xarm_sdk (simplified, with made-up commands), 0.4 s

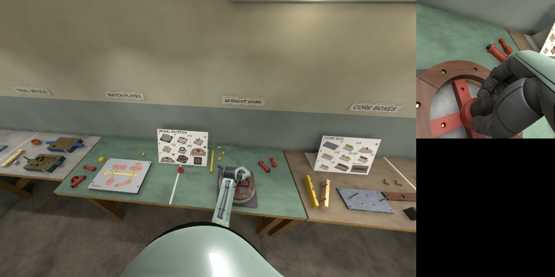R 534 -280 103, 0 0 -100, 48 -88 0, 28, tips 19 32 148, 30 80 150, 7 78 150, -14 51 67. Base. Head -9 45. Camera 110 -12 955, 70 -11 -71, -15 -99 0
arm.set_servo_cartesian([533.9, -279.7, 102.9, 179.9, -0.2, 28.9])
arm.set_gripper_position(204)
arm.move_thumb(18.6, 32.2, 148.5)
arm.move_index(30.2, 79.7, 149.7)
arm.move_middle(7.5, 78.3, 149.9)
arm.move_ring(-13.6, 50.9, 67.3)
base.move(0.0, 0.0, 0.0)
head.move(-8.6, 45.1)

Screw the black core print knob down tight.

arm.set_servo_cartesian([534.6, -280.7, 102.4, 180.1, 0.1, -3.6])
arm.set_gripper_position(97)
arm.move_thumb(20.8, 46.2, 145.2)
arm.move_index(29.5, 74.2, 148.4)
arm.move_middle(7.4, 72.1, 147.8)
arm.move_ring(-13.6, 51.0, 67.2)
